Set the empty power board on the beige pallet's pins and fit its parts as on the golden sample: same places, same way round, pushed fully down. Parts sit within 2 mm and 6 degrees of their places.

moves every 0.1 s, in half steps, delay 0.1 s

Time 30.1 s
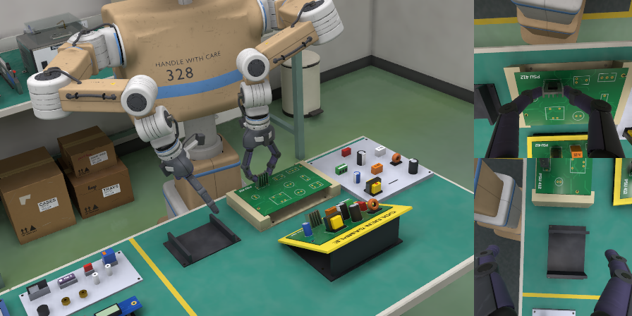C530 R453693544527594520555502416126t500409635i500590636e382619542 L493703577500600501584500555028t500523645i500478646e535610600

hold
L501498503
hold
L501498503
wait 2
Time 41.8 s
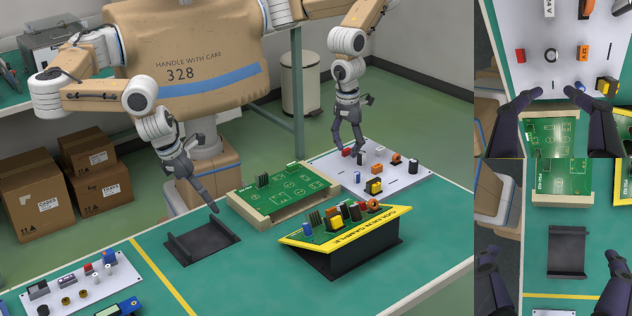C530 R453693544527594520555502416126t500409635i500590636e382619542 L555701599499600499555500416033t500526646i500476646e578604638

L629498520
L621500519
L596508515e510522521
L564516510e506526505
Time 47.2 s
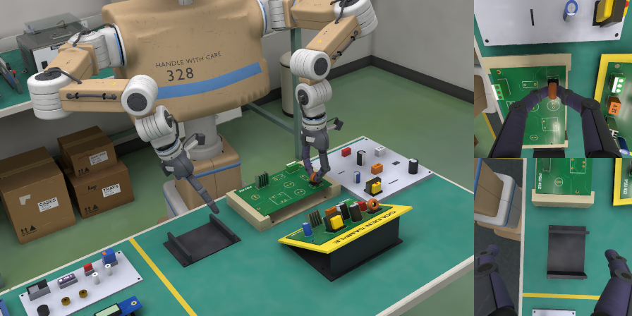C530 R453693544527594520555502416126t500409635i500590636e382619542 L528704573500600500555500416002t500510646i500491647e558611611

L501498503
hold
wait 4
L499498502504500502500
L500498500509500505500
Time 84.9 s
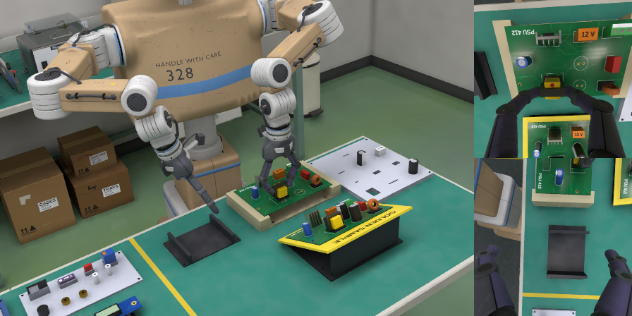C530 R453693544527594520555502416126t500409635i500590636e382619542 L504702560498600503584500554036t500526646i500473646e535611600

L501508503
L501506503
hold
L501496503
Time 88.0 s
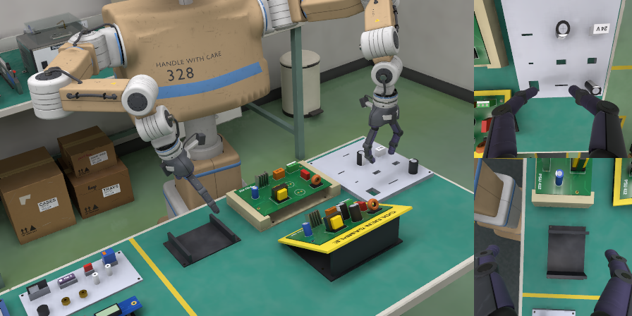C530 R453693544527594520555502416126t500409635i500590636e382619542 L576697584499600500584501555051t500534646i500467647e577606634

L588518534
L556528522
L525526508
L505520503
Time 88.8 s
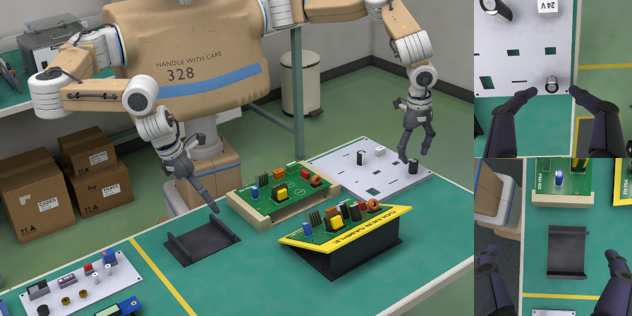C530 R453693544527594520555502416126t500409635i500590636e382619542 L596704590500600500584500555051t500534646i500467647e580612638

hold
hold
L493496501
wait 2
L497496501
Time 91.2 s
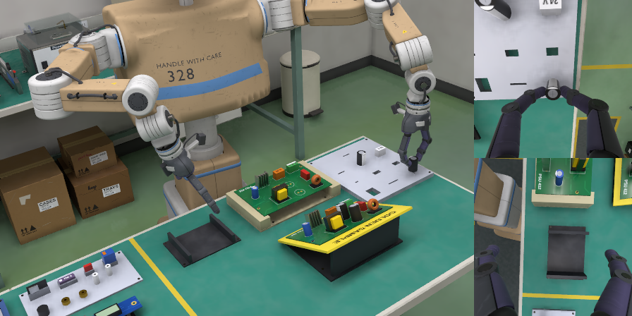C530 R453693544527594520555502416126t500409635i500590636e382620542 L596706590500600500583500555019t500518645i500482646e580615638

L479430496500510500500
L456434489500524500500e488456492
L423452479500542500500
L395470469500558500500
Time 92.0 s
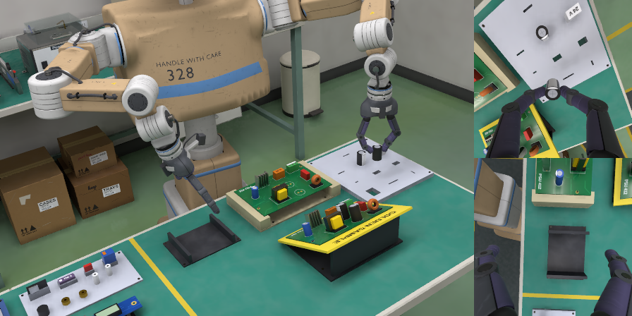C530 R453693544527594520555502416126t500409635i500590636e382619542 L566692581501600500600499499019t500518645i500482646e575604633

L371496462499572502500e442484433
L373496463499570502500
L371498462501572503500
L375498464499572502500
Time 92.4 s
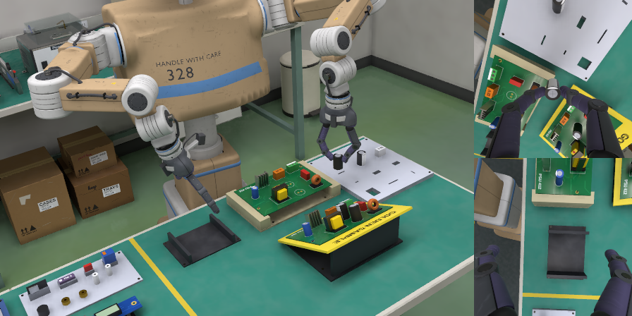C530 R453693544527594520555502416126t500409635i500590636e382619542 L543692574501600500589499455019t500518645i500482646e564601619

L387506467499564502500
L405518474500554500500
L441528484500534500500
L474534494
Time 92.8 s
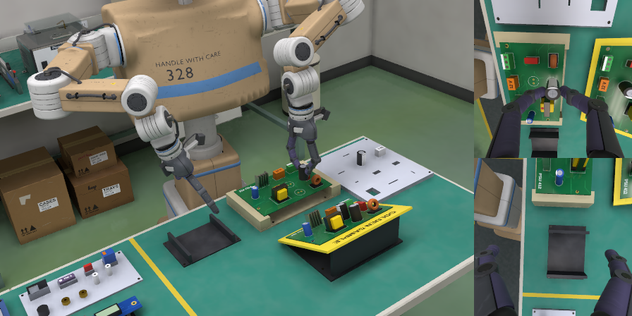C530 R453693544527594520555502416126t500409635i500590636e382619542 L518694567501600501558500418019t500518645i500482646e548601608

L495532502499504502500
L501524503
L503514504
hold
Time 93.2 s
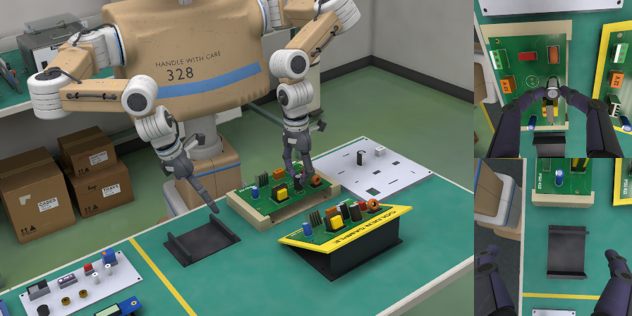C530 R453693544527594520555502416126t500409635i500590636e382619542 L516701566500600501554501416019t500518645i500482646e545606605

hold
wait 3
L503498504
hold
hold
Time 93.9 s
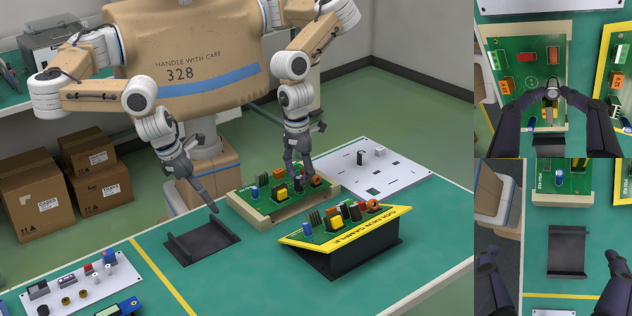C530 R453693544527594520555502416126t500409635i500590636e382619542 L516701566500600500555500416019t500518645i500482646e546606605

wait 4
L501498503499498502500
L503498504499494502500
L503500504499494502500
L503504504
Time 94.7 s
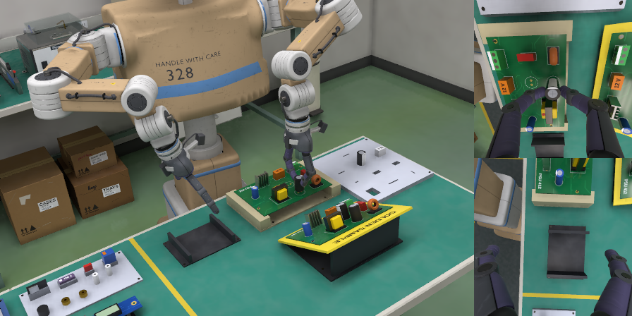C530 R453693544527594520555502416126t500409635i500590636e382619542 L517701566499600500555500417019t500518645i500482646e547606605

L501506503
L501508503
L498508504
L498508504
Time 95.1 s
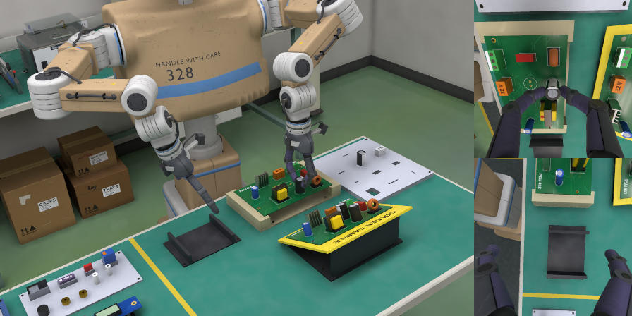C530 R453693544527594520555502416126t500409635i500590636e382619542 L517703566499600500557501418019t500518645i500482646e547608605

hold
L501496503
hold
L501498503
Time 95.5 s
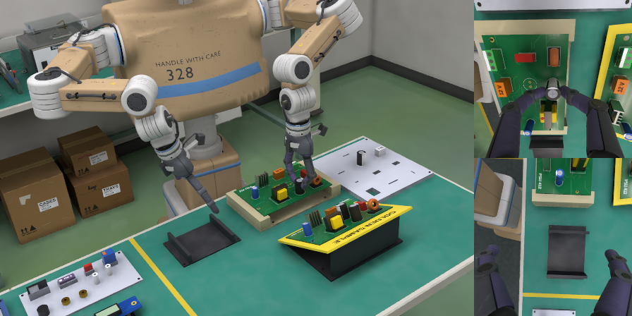C530 R453693544527594520555502416126t500409635i500590636e382619542 L517704566499600500557500418019t500518645i500482646e547608605

hold
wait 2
Lt500489496i500517494
L501496503t500496499i500506498
Lt500501500i500499500
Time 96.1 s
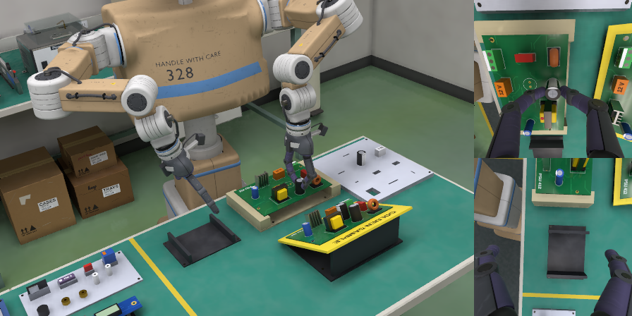C530 R453693544527594520555502416126t500409635i500590636e382619542 L517704566499600500557501418019t500518645i500482646e547608605

L501494503t500503500i500497500
L499486502t500505500i500495500
L500476504t500513500i500488500
L508468511t500511500
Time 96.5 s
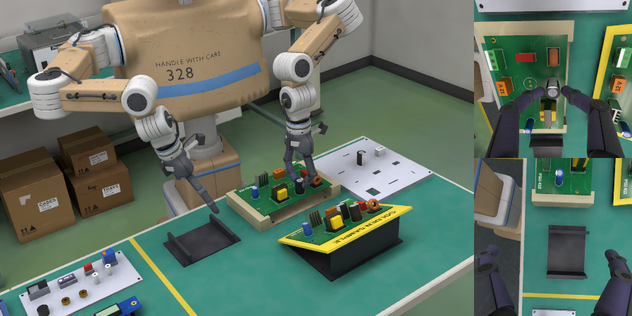C530 R453693544527594520555502416126t500409635i500590636e382619542 L517703566499600500557501418026t500521646i500479646e547607605

L522468522i500492500
L551478546t500502500
L575490569
L595496586500502500500
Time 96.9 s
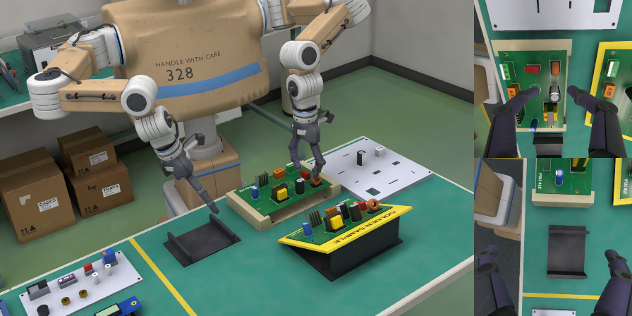C530 R453693544527594520555502416126t500409635i500590636e382619542 L524697572499600500557500418047t500532646i500469646e553604609

L599498588
L603500593500502500500e581496597
L603500593501502498500
L600502591
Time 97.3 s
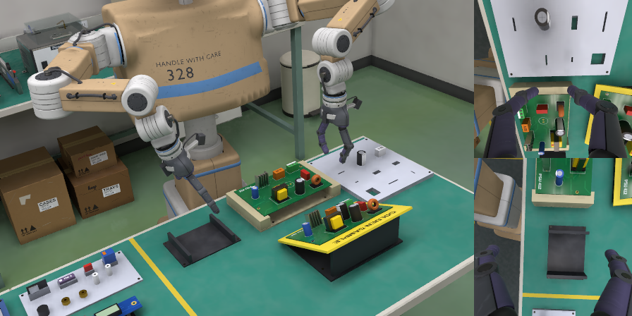C530 R453693544527594520555502416126t500409635i500590636e382619542 L545697590499600499556499417047t500532646i500468646e571603627

L590508584
L571520567503502499500
L545528543
L521526520
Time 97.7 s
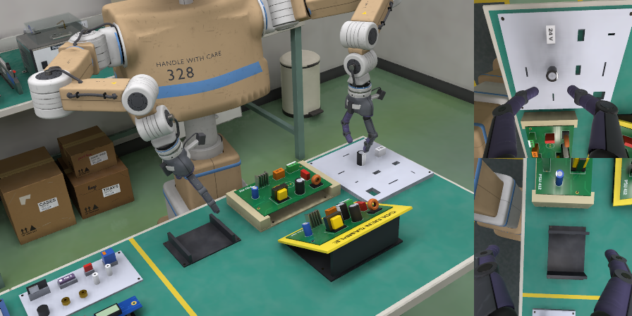C530 R453693544527594520555502416126t500409635i500590636e382619542 L562700605499600499555500416047t500532646i500468646e582606647

L505520507
hold
hold
hold
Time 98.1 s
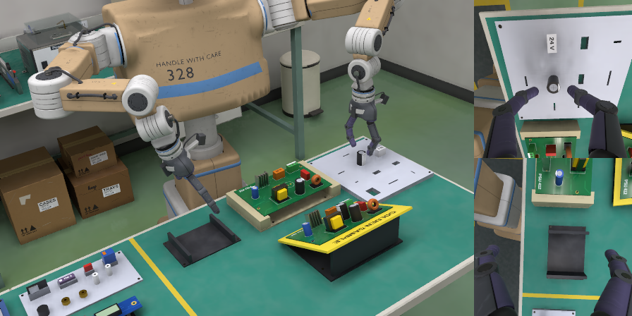C530 R453693544527594520555502416126t500409635i500590636e382619542 L564704606499600500555500416047t500532646i500468646e584609649

L497498501
Lt500496500i500505500
L499504502
L499512502t500496500
L499518502t500496500i500504500
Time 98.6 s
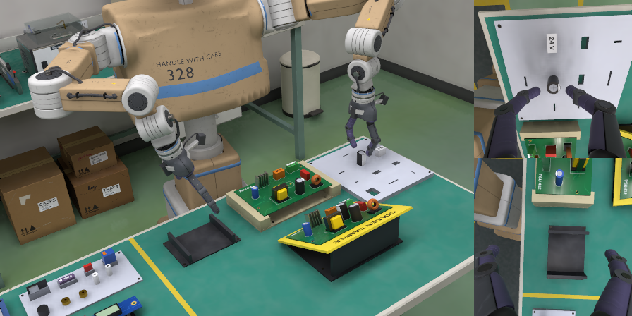C530 R453693544527594520555502416126t500409635i500590636e382619542 L564705606500600500555500416040t500529646i500472646e584609649

L497520501t500496500i500504500e503518495
L497514501t500496500i500504500e504518497
L497508501t500496500i500504500
L497502501t500496500i500504500
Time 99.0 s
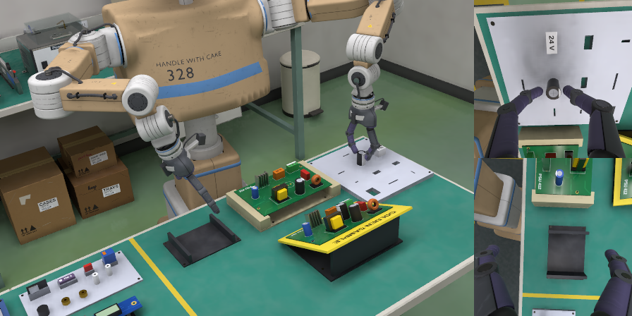C530 R453693544527594520555502416126t500409635i500590636e382619542 L564709606500600500555500417031t500524646i500476646e584612648

Lt500496500i500504500
Lt500496500i500504500
L497494501t500496500i500504500
L499484502t500501500i500501500
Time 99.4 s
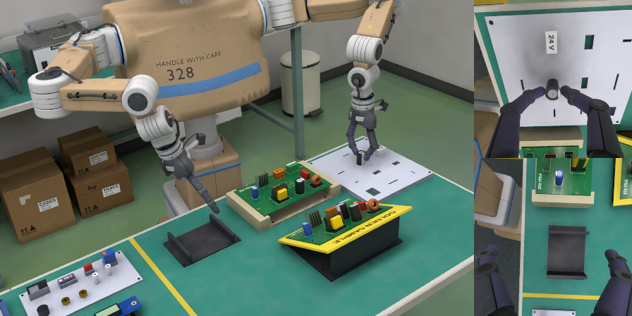C530 R453693544527594520555502416126t500409635i500590636e382619542 L564710606500600500555500417024t500520646i500480646e584613648

L499472502t500495498i500508497
L497452501t500489495i500517493
L494440499500502500500t500483493i500523490
L479438492500514500500
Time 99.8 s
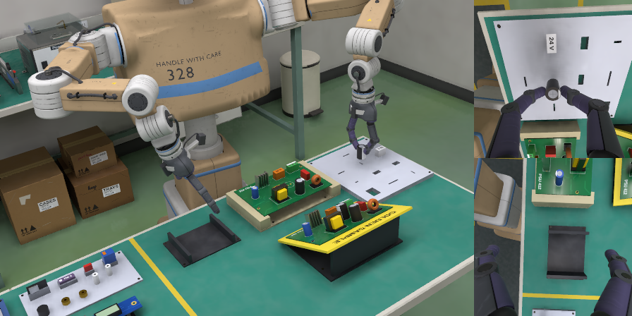C530 R453693544527594520555502416126t500409635i500590636e382619542 L564705606500600500555500416020t500519645i500482646e584610650

L461450480500532500500
L430468460500558500500
L405484445500580500500e456472406
L388494439500592500500e441474391
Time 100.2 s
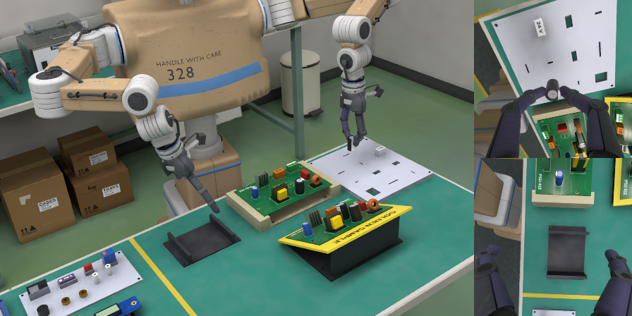C530 R453693544527594520555502416126t500409635i500590636e382619542 L554695600500600499528499404019t500518645i500482646e581605645

L386496438500594500500
L386498438500596500500
L386498438500598500500
L392502439497594501500
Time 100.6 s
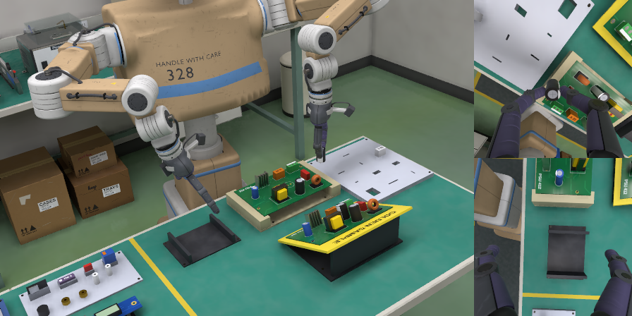C530 R453693544527594520555502416126t500409635i500590636e382619542 L531695587500600500462500407019t500518645i500482646e567600623

L397508443497588501500
L420518455497566501500
L450524475499542502500
L479524489499520502500
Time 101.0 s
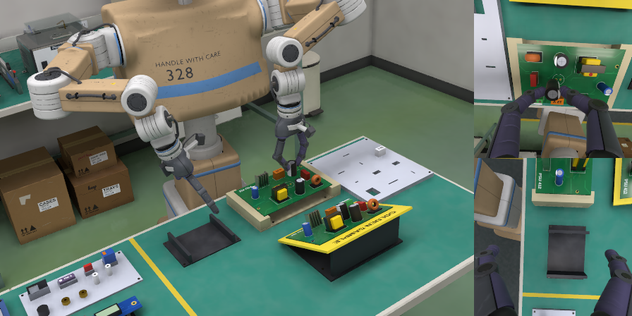C530 R453693544527594520555502416126t500409635i500590636e382619542 L513697578500600500422500438019t500518645i500482646e550601608

L496518500
hold
hold
L501498503
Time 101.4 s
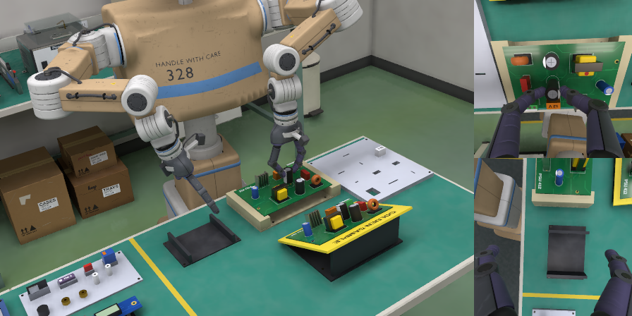C530 R453693544527594520555502416126t500409635i500590636e382619542 L510701576500600500416500445019t500518645i500482646e547604606

hold
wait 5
L503500499501500498500
L503502499
L500504500501500498500
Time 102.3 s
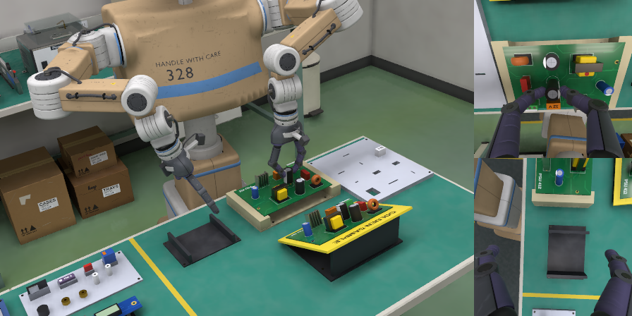C530 R453693544527594520555502416126t500409635i500590636e382619542 L510701576500600500417500445019t500518645i500482646e547604606

L499508502
L501510503
L501510503
L501506503500500500500
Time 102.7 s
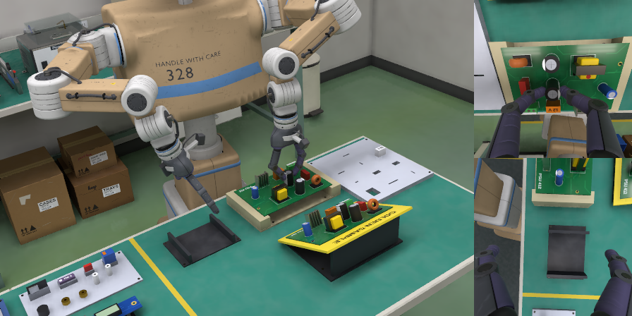C530 R453693544527594520555502416126t500409635i500590636e382619542 L510703576501600501417501445019t500518645i500482646e546605605

hold
L501498503
hold
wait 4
L501496503t500491497i500514495
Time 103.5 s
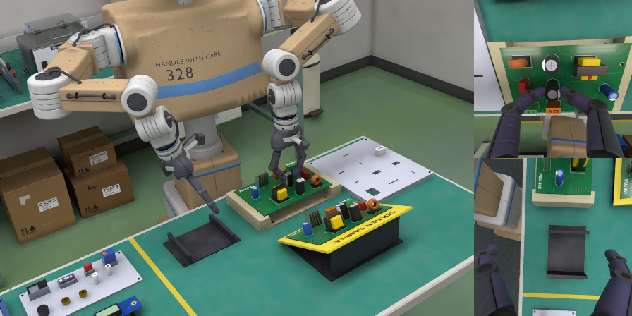C530 R453693544527594520555502416126t500409635i500590636e382619542 L511704576501600501417501445019t500518645i500482645e546606605

Lt500499500i500503500
Lt500502500i500498500
L499494502t500503500i500496500
L499484502t500508500i500492500
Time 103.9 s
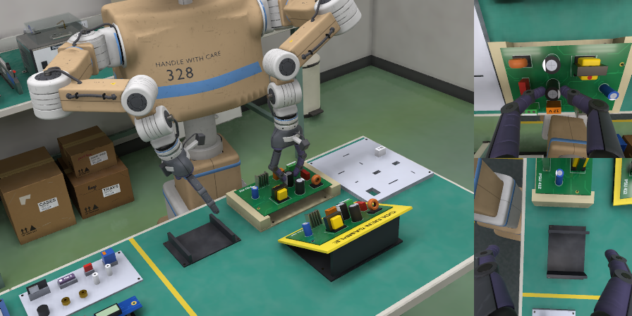C530 R453693544527594520555502416126t500409635i500590636e382619542 L511704576501600501417501445023t500520645i500480646e546606605

L500470504t500522500i500478500
L504450506500496500500t500519500i500482500
L511432510500488500500t500513500i500487500
L529418522500466500500
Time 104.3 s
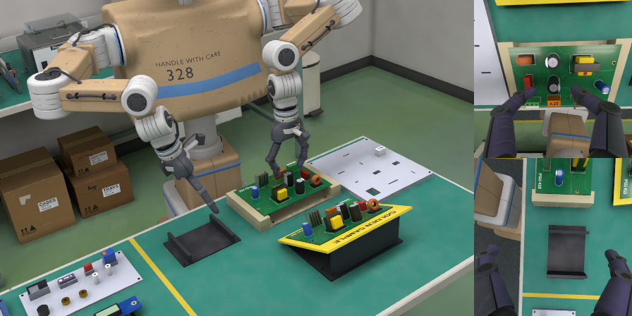C530 R453693544527594520555502416126t500409635i500590636e382619542 L511696576501600501418501443060t500539646i500463646e547602606

L553414538500440500500
L575422551500416500500e560448571
L585438559502406501500e563456579
L587458562502400501500e562472581
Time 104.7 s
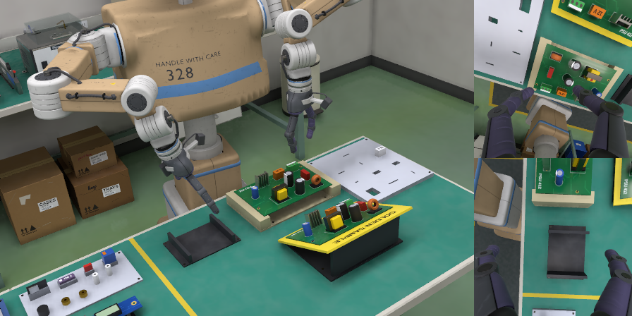C530 R453693544527594520555502416126t500409635i500590636e382619542 L523681583500600500451500413064t500541646i500460646e556592617

L587478562503400499500e557486578
L586492561501400498500e553498576
L582496559500402500500e551512575
L570498551500416500500e542518564
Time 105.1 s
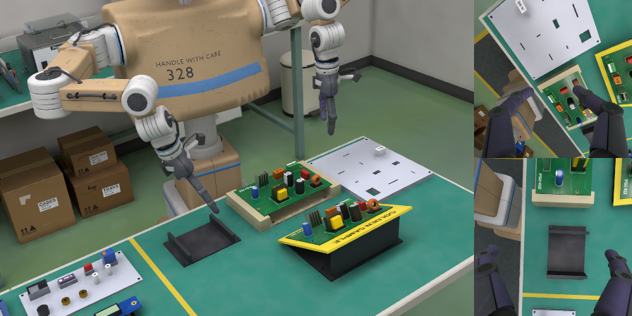C530 R453693544527594520555502416126t500409635i500590636e382619542 L540677595500600500519500402064t500541646i500460646e569588634

L553498538503438499500e527512545
L529498522503464499500
L511498510
L501498503501498498500
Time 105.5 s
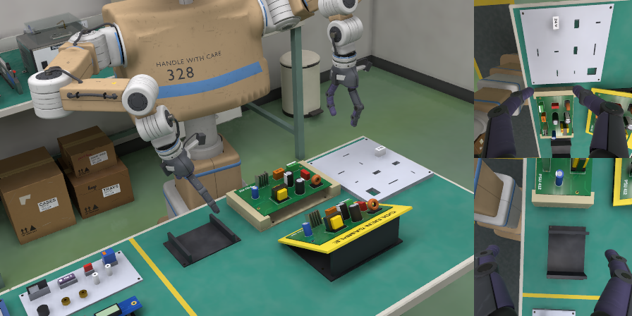C530 R453693544527594520555502416126t500409635i500590636e382619542 L550677601499600500555500416064t500541646i500460646e576591646

hold
hold
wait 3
L495498502
hold
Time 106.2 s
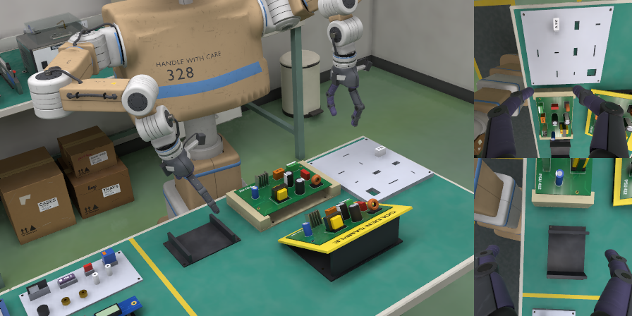C530 R453693544527594520555502416126t500409635i500590636e382619542 L550677601500600500555500416064t500541646i500460646e576591646

hold
hold
hold
hold
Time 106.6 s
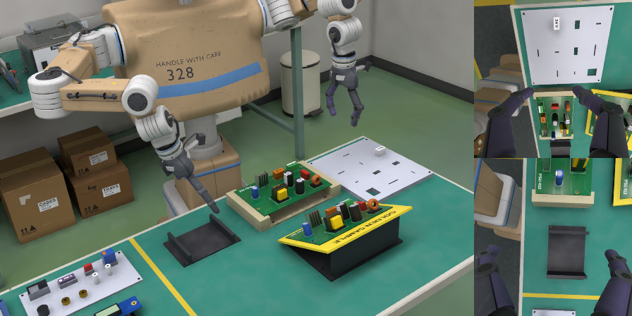C530 R453693544527594520555502416126t500409635i500590636e382619542 L550677601500600500555500416064t500541646i500460646e576591645

hold
hold
hold
hold
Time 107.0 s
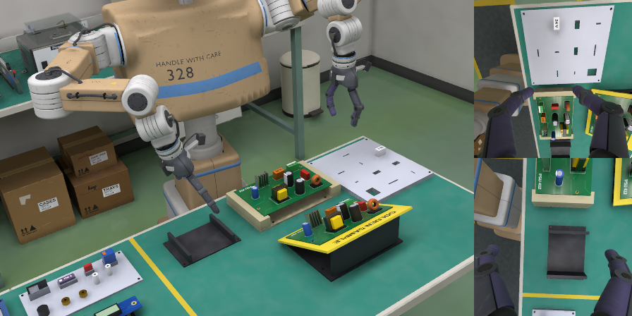C530 R453693544527594520555502416126t500409635i500590636e382619542 L550677601500600500554500416064t500541646i500460646e576591645

hold
hold
hold
hold
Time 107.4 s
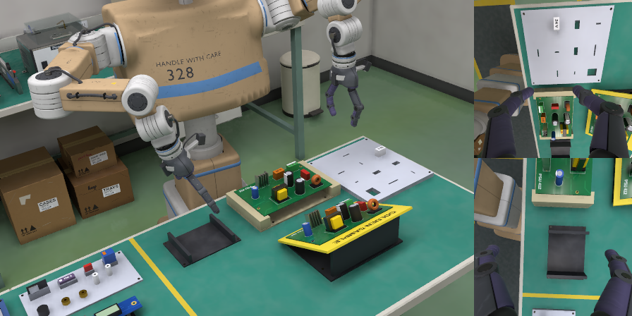C530 R453693544527594520555502416126t500409635i500590636e382619542 L550677601500600500554500416064t500541646i500460646e576591645

done
